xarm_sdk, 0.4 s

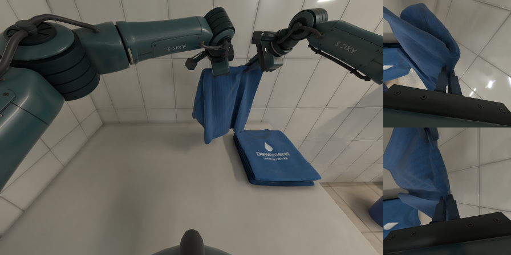R 691 -222 1221, 71 31 -64, 61 18 77, 7. L 654 -98 1220, 78 -20 -59, 62 17 77, 6. Base. Head 0 36. Camera 117 0 1347, 81 0 -59, 0 -100 0
right.set_servo_cartesian([691.3, -221.6, 1220.5, 129.5, -3.7, 110.7])
right.set_gripper_position(54)
left.set_servo_cartesian([654.4, -97.9, 1219.9, 127.6, 15.0, 86.9])
left.set_gripper_position(45)
base.move(0.0, 0.0, 0.0)
head.move(0.1, 36.0)

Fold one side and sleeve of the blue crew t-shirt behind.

right.set_servo_cartesian([691.2, -221.4, 1220.7, 129.5, -3.7, 111.2])
right.set_gripper_position(58)
left.set_servo_cartesian([654.2, -97.8, 1220.3, 127.5, 15.0, 87.0])
left.set_gripper_position(36)
base.move(-0.2, 0.0, 0.0)
head.move(0.2, 36.1)
